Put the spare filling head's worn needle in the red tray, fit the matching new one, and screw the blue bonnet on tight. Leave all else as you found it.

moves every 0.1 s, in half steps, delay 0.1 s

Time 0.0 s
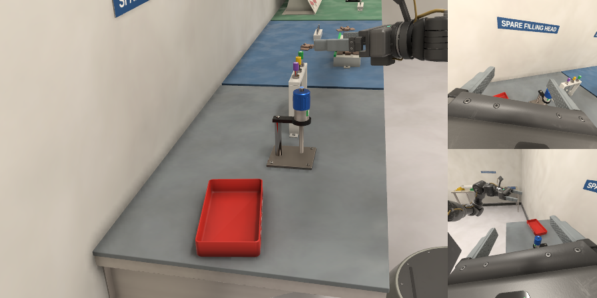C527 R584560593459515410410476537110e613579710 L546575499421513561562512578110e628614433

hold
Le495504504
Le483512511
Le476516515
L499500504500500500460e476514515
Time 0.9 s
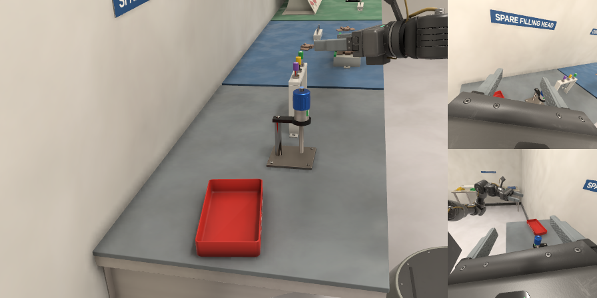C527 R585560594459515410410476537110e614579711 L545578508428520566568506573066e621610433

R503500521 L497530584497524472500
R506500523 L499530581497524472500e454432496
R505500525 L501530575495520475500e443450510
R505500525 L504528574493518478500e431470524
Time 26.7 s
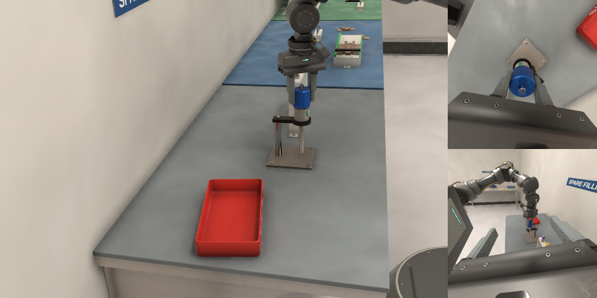C527 R594560637459515410410476537110e664583736 L540629558500600500406500465043e563541504

L500500500500386500500
L500500500500386500500e497508498
L500500500500394500500
L500500500500434500500
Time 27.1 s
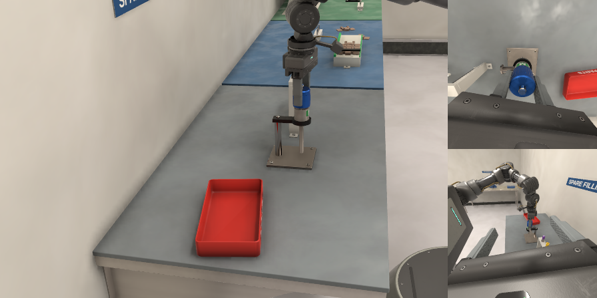C527 R594560637459515410410476537110e665582736 L540629558500600500471500404043e563542504

hold
hold
hold
L500500500500546500510
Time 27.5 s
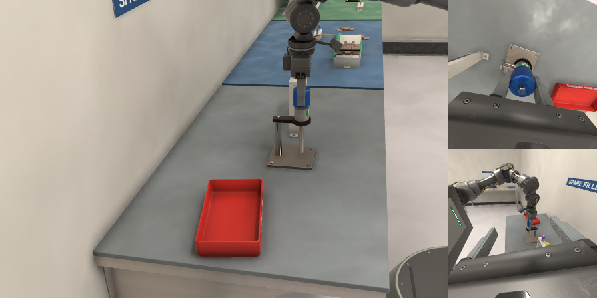C527 R594560637459515410410476537110e665583736 L540629558500600500481500402043e563543504

L500500500500592500500e506484506
L500500500500610500500
L499500502500612500500
L500500500500614500500e507480507
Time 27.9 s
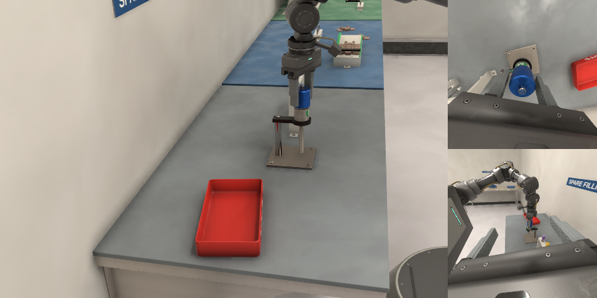C527 R594560637459515410410476537110e664583736 L540629558500600500427500432053e563540505

L501498498500614500500
L502498501500612500500
L502500501500612500500e508480510
L500500500500614500500
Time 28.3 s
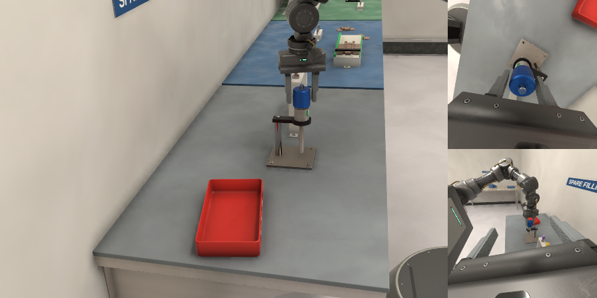C527 R594560637459515410410476537110e664583736 L540629558500600500400500509053e565537506

L498500499500612500500
L500500500500612500500e502494504
L500500500500614500500
L501500498500614500500e501500498
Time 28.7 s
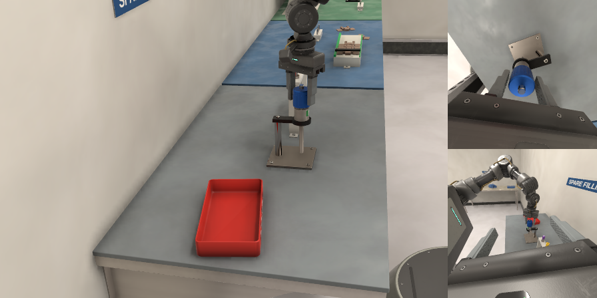C527 R594560637459515410410476537110e664583736 L540629558500600500439500580053e566533508

L501500498500612500500
L500500500500612500500
L500498500500612500500e498502496
L500498500502612501500
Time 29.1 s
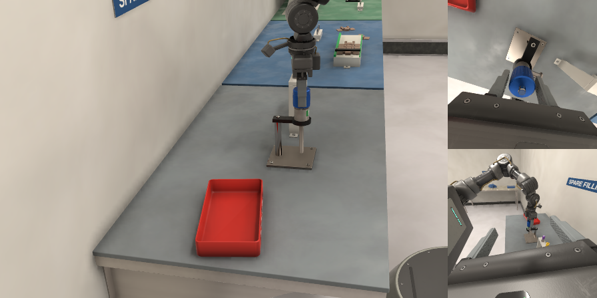C527 R594560637459515410410476537110e664583736 L540629558500600500528500596053e566533508

L498500499502612501500e499504494
L500500500500612500500e500502500
L500500500500614500500
L500500500500614500500e498504499
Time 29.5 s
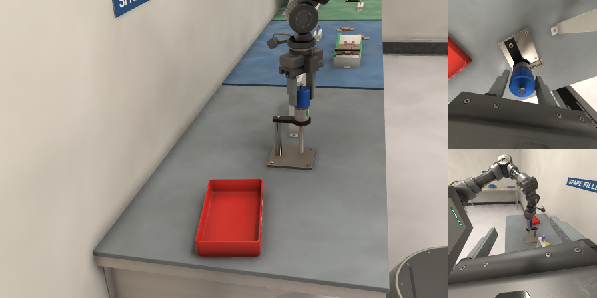C527 R594560637459515410410476537110e664583736 L540629558500600500585500553053e566533508

L500500500500614500500
L501500498500614500500e500500500
L501500498500614500500e500500500
L500500500500612500500
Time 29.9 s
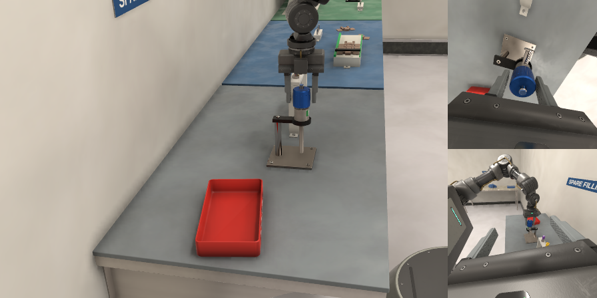C527 R594560637459515410410476537110e664583736 L540629558500600500593500462053e566533508

L500500500500610500500
L502498501500612500500
L500500500500598500460
L500500500500522500460
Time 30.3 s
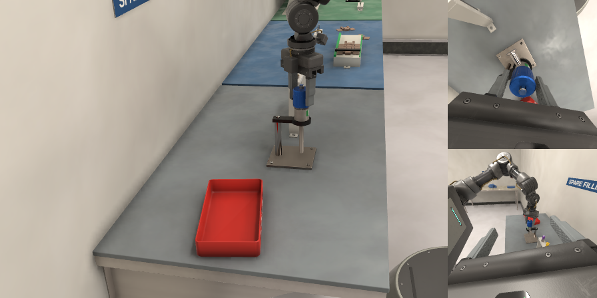C527 R594560637459515410410476537110e664583736 L540629558500600500538500407053e568530510

L500498500500440500460
L499500502502402501460
L500498500502394501490
L500498500500392500490e494512491
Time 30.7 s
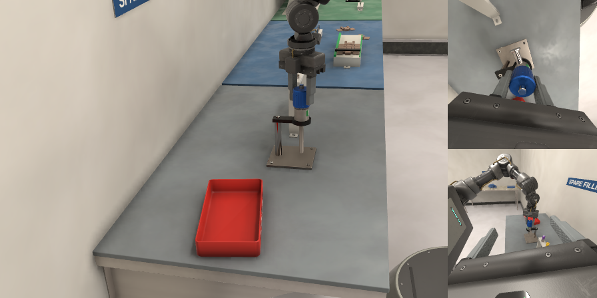C527 R594560637459515410410476537110e664583736 L540629558500600500582500442043e566533508

L500496500500392500490
L500496500502394501500
L500494500502394501500
L500494500500394500500
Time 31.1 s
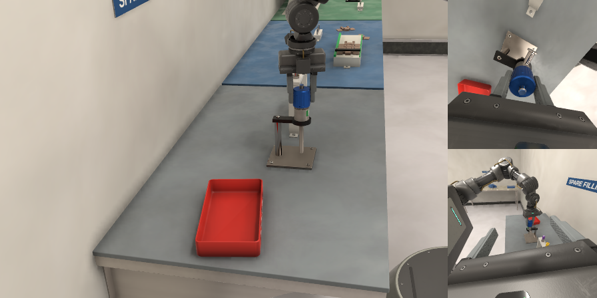C527 R594560637459515410410476537110e665583736 L540629558500600500598500518043e565537506

L500494500500394500500
L500494500500392500500e498508496
L500494500499396502500
L500494500499396502500e500500500
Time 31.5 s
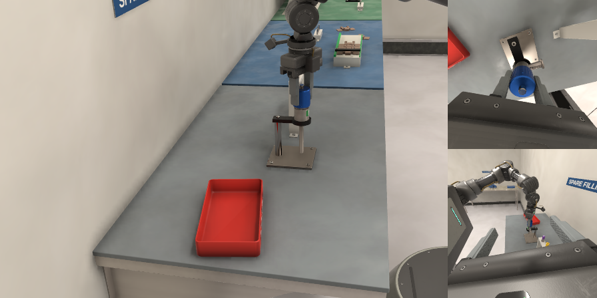C527 R594560637459515410410476537110e664583736 L540629558500600500565500576043e564539505

L500494500500394500500e502494501
L500494500500394500500
L500494500500394500500e502496501
L500494500500394500500e504490505
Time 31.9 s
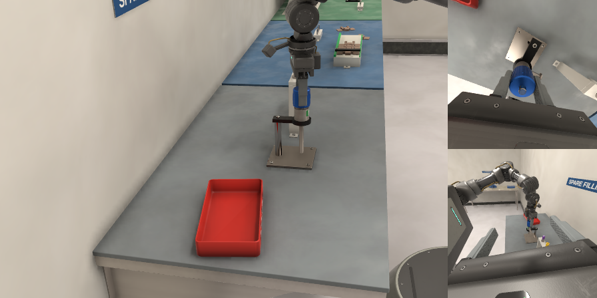C527 R594560637459515410410476537110e664583736 L540629558500600500493500600043e563540504

L500494500500394500500
L500494500500394500500e501498503
L500494500500394500500e502492504
L500494500500394500500
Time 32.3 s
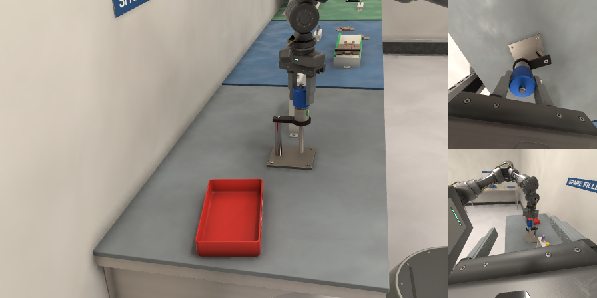C527 R594560637459515410410476537110e664583736 L540629558500600500418500558043e564540505

L500494500500394500500e501496503
L500494500500394500500e504490505
L500494500500394500500
L500492500500394500500e501498503
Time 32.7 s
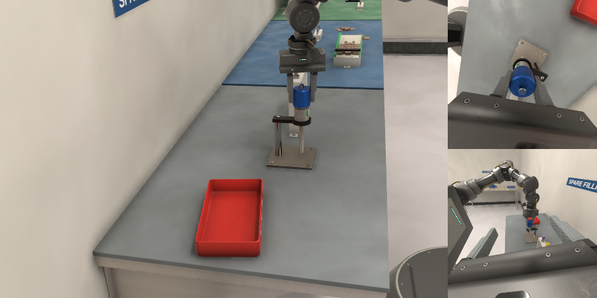C527 R594560637459515410410476537110e664583736 L540629558500600500401500483043e564540504

L500490500500394500500e502490504
L500490500500394500500e502496501
L502496501500402500500e498508496
L500500500500438500500
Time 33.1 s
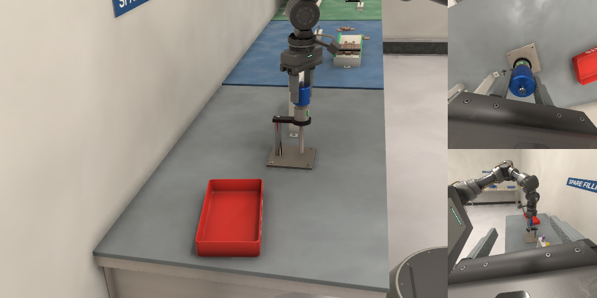C527 R594560637459515410410476537110e664583736 L540628558500600500441500420043e564540504

L498500499500478500500
hold
L503498499500500500500
hold
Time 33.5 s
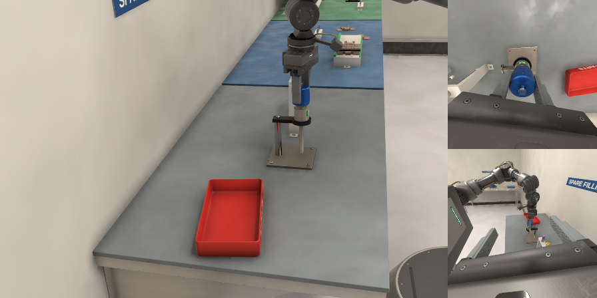C527 R594560637459515410410476537110e664583736 L540628558500600500449500414043e563540504

L500494500
L500472500e513468506
L501446496e522448503
L496440473500508500500e525452480
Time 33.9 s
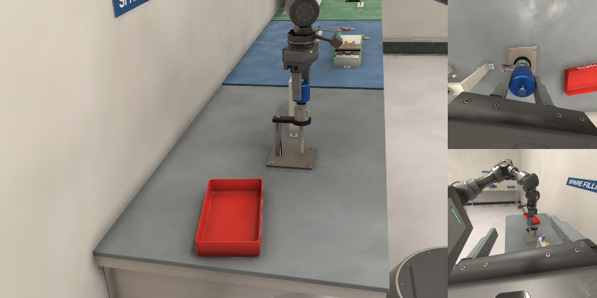C527 R594560637459515410410476537110e664583736 L540624558500600500449500414043e564538505

L493452445500520500500e523468458
L486478416500528500500e522484438
L482504400500534500500e519500427
L482524400498538499500e514512431
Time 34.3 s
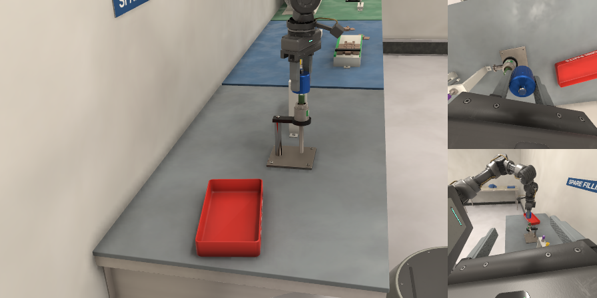C527 R594560637459515410410476537110e665583736 L537616542500600500434500425043e570531492

L485534414498538499500
L490550436500538500500
L492568457500536500500
L495588475500536500500
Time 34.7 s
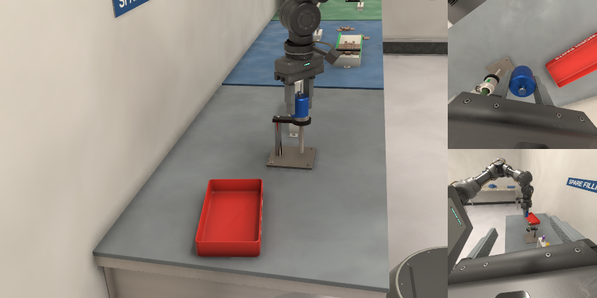C527 R594560637459515410410476537110e665583736 L535627528500600500415500447043e571537482

L498600489499538502500e477566492
L499606497499538502500e474580495
L500606500500536500500e476582501
L500600500500534500500
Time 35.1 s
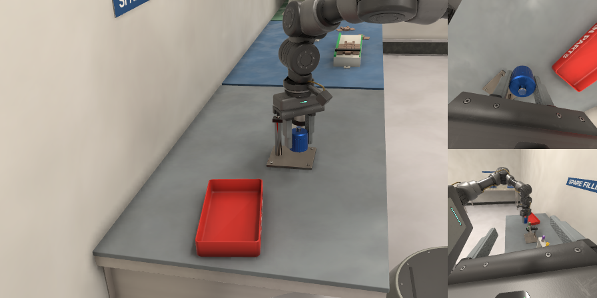C527 R594560637459515410410476537110e664583736 L534650526501600500404500472043e566553481

L502588501502530501500
L502566501502518501500
L500544500500508500500
L500530500
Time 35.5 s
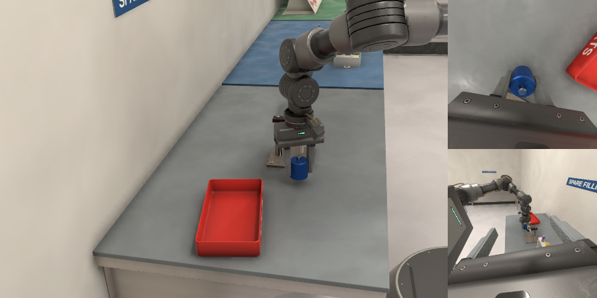C527 R594560637459515410410476537110e664583736 L534665526500600500401500487043e563563483

L500526500
L501516498
hold
hold
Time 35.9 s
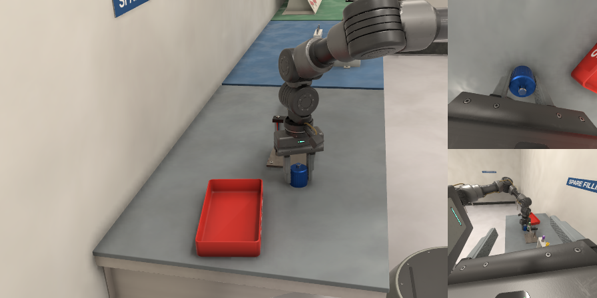C527 R594560637459515410410476537110e664583736 L534668526500600500401500487043e563565483

L502502501500500500513
hold
hold
hold
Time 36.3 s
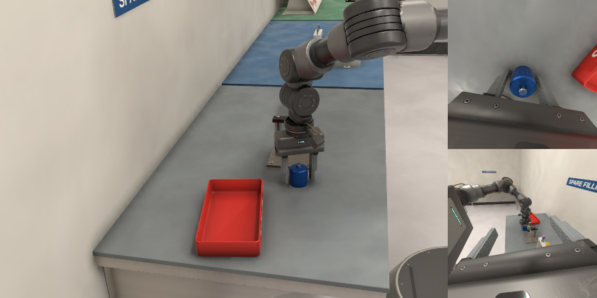C527 R594560637459515410410476537110e664583736 L534669526500600500401500487056e563566483

L500494500
L500470500
L500442500502500501488
L500414500504500501500e517442482
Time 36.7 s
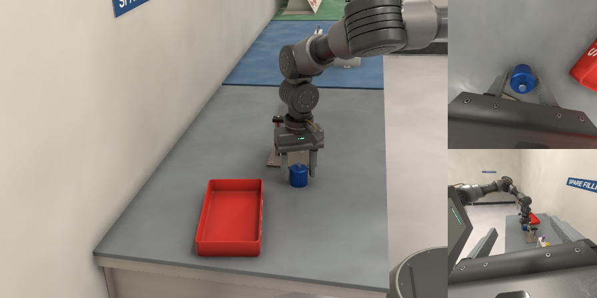C527 R594560637459515410410476537110e664583736 L534665526500600500401500487056e563564483

L501398503509500501500
L499392504515500503500
L500392507522500503500
L502392516527500503500
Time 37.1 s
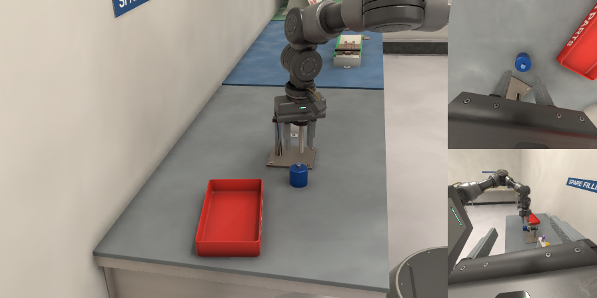C527 R594560637459515410410476537110e664583736 L534640527498599511401500487044e570550473

L505398532529500503492e536464459
L513418561529500503500
L519442587527500503500
L522468601525502502500
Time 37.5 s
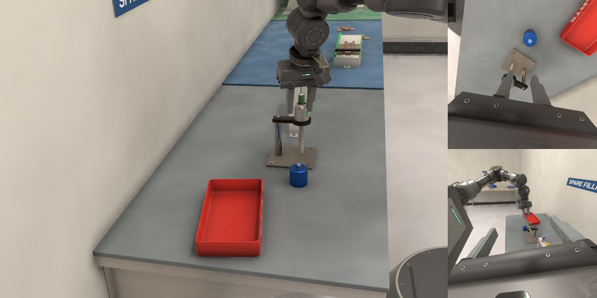C527 R594560637459515410410476537110e664583736 L537622539495595532401500487036e575545467

L521490600522502503492
L515512579518500502500
L509526556e481518521
L501534534504500501500e483516522
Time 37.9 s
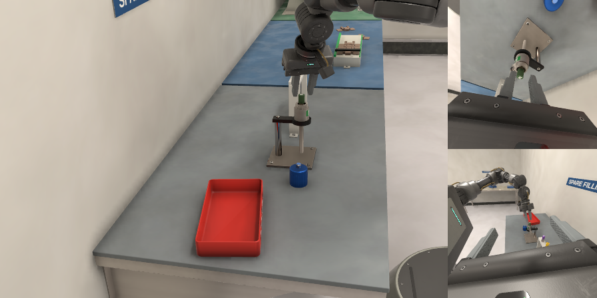C527 R594560637459515410410476537110e664583736 L540623556495590543401500487028e571549472

L497536522e485516519
L500524512e492512509
hold
hold
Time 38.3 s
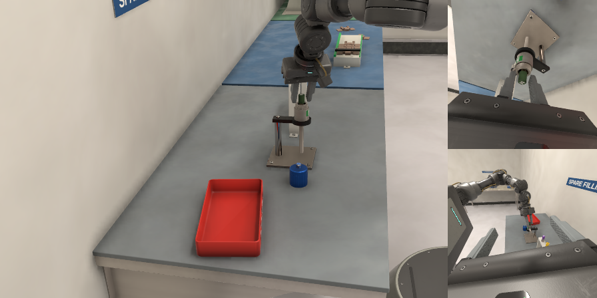C527 R594560637459515410410476537110e664583736 L540628560495590543401500488028e569551474

L499498497500500500472
L500500500
hold
hold
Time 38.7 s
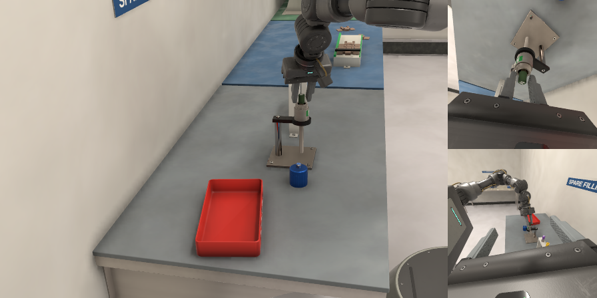C527 R594560637459515410410476537110e664583736 L540628559495590543401500488019e569551474

hold
hold
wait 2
L500478500
L500454500
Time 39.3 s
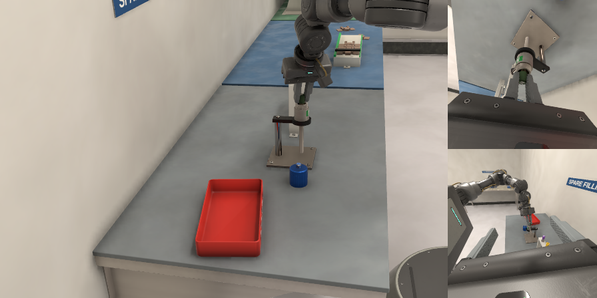C527 R594560637459515410410476537110e664583736 L540628559495590543401500488015e570550474

L500432500
L500418500
L500404500
L500396500e524440504
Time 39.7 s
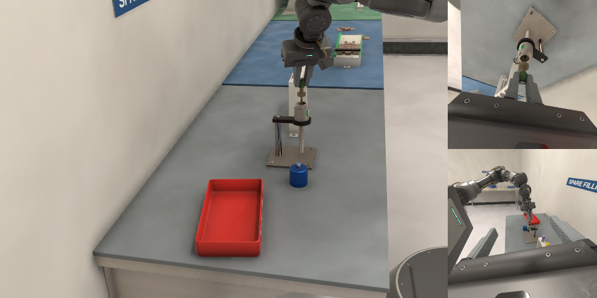C527 R594560637459515410410476537110e664583736 L540613559495590543401500488015e573542474

L500394500e526438505
L498398496e524442511
L485434468493500503500
L467476438487502508500
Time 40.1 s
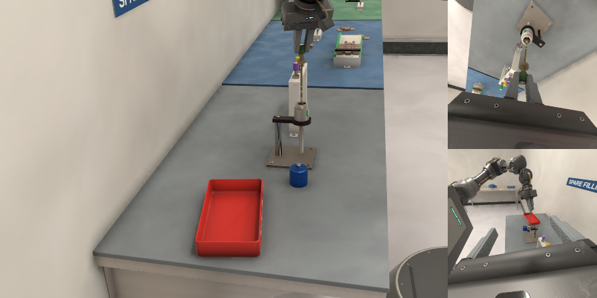C527 R594560637459515410410476537110e664583736 L540593559495590543401500488015e577532475

L455512415483502511500
L448528404481502511500
L448536404480502513500e508502484
L451536408480502513500e507502486
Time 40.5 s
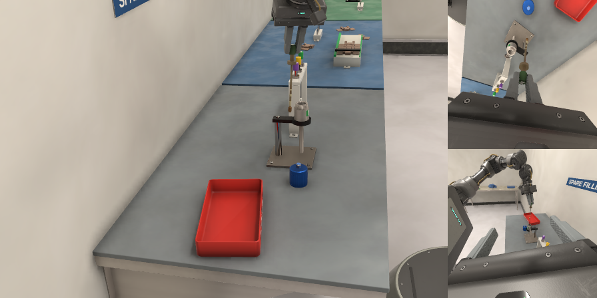C527 R594560637459515410410476537110e664583736 L530594540488594532401491490015e580530471

L451534408480502513500e507506486
L450534405480502513500e504510486
L448534404480502513500e502512487
L448536404480502513500e499514487
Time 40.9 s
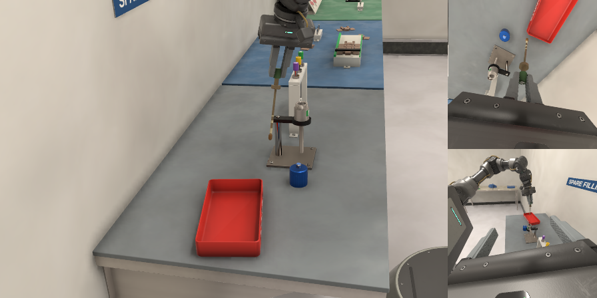C527 R594560637459515410410476537110e664583736 L520600523481596520402482493015e581531469

L450538405478502515500e499516487
L451538408478502515500
L453548414478502515500e491538485
L457562419476502515500e489544483
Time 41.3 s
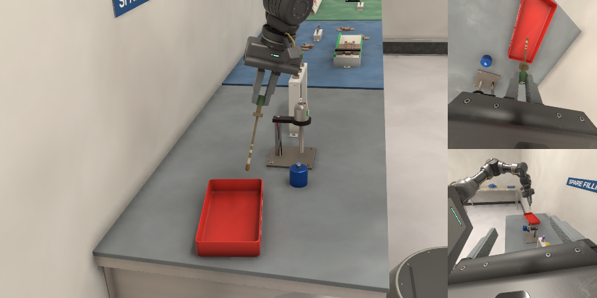C527 R594560637459515410410476537110e664583736 L508609500471595504404471499015e580537465

L465578436476502515500e487554484
L473584454478502515500e483568482
L486576474482502512500e485564486
L495554489489500510500e490542493
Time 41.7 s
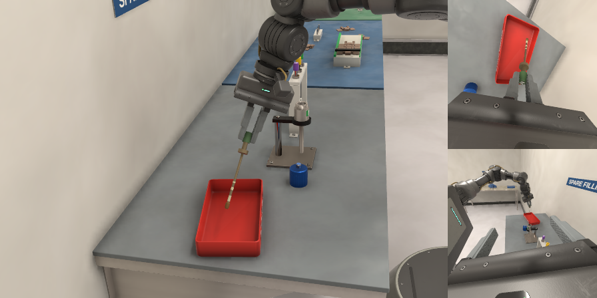C527 R594560637459515410410476537110e664583736 L502623489462592491407463506015e578547463

L498528499495500504500
hold
hold
hold
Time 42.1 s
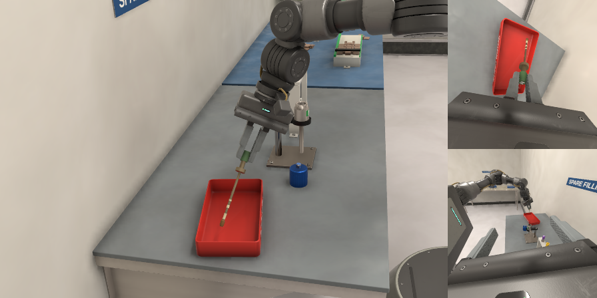C527 R594560637459515410410476537110e664583736 L501631487459590486409460508015e576552462

L500522500
L500544500
L499558502
L496558509
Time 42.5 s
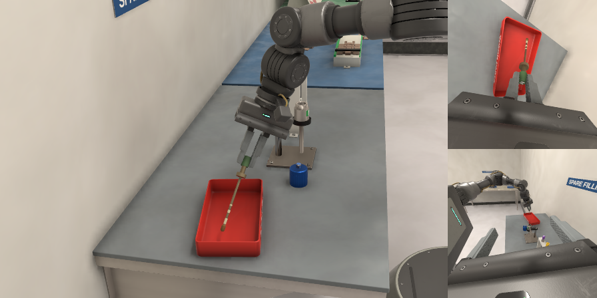C527 R594560637459515410410476537110e664583736 L501637487459590486409460508015e575556462

L494550524
L489540538
L487540542
L484544540
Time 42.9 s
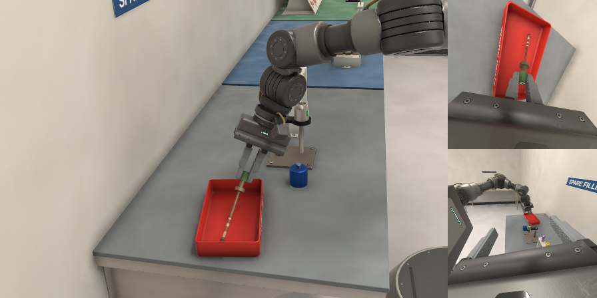C527 R594560637459515410410475537110e664583736 L499647493458590486409459508015e570561468

L481548536
L482550531
L481552526e479530536
L480552523502500501500e480526537
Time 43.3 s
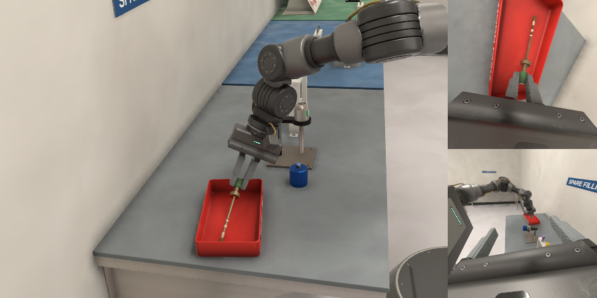C527 R594560637459515410410476537110e664583736 L496656500459590486409460508015e566566474

L481546518e485528531
L484538513
L491522506
hold
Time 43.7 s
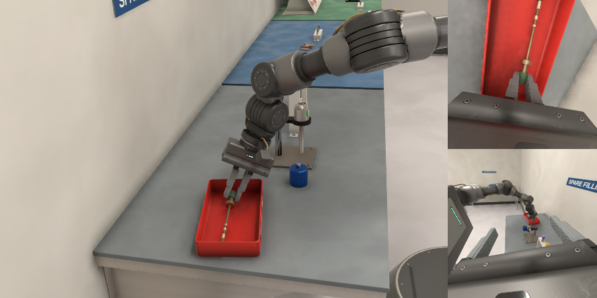C527 R594560637459515410410476537110e664583736 L492666504458590485409459508015e563572482

L500500500
hold
L500500500501500498513
hold
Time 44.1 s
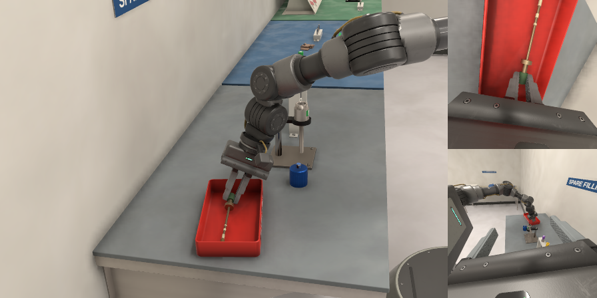C527 R594560637459515410410476537110e664583736 L491667504458590486409459508015e563573482

hold
L500500500502500501500
hold
hold
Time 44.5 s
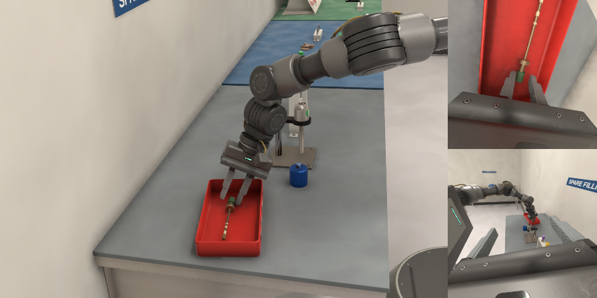C527 R594560637459515410410476537110e664583736 L491667504458590486409459508028e563573482

L502494501
L506472502
L513442506
L519416515
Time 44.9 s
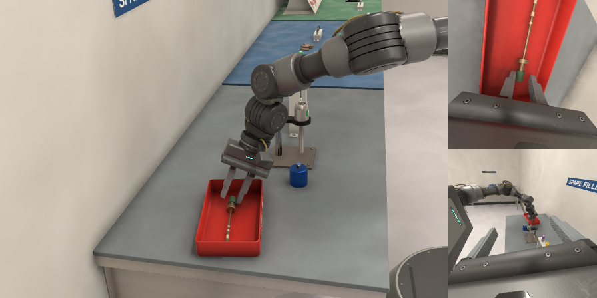C527 R594560637459515410410476537110e664583736 L492663504458590486409459508028e564569480

L527404525503500499500
L529404543508500496500e508440498
L527412561511498490500e506442513
L525416571514498490500e502446523
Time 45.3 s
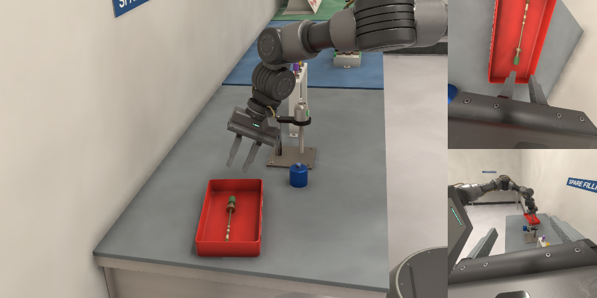C527 R594560637459515410410476537110e664583736 L498643511460591490408460507028e566557479

L526418577514498490500
L528422578514498490500
L529424579514500490500
L532430583515500491500e505446537
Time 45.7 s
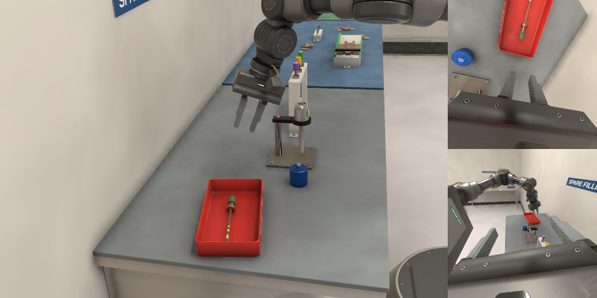C527 R594560637459515410410476537110e664583736 L503626528466594499406466501028e566547485

L534438590515498491508e506444542
L538448595515498491500
L541456598515498491500
L540466600515498491500
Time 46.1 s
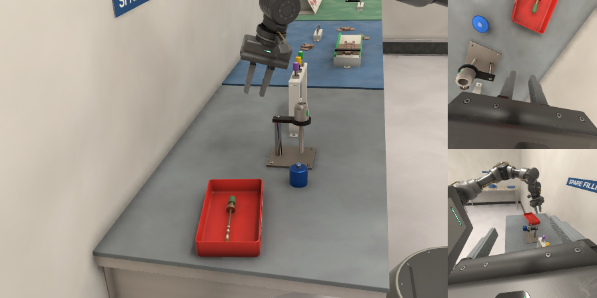C527 R594560637459515410410476537110e664583736 L511613547472596509404472497034e566538493

L542476604515500491500
L545486606515500491500
L547492607515500491500e491500549
L547498607515498491500e492502552
